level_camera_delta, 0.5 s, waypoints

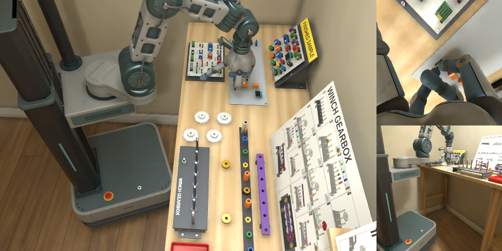R 174 889 856, 0 100 0, 100 0 -7, 84, tips 0 -126 136, 10 0 154, 0 -23 110, -10 0 154. Base. Camera 1725, -1 81 59, 100 1 0

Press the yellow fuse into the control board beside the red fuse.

R500483500t500500500i486500491m500500500r514500491 B500500500
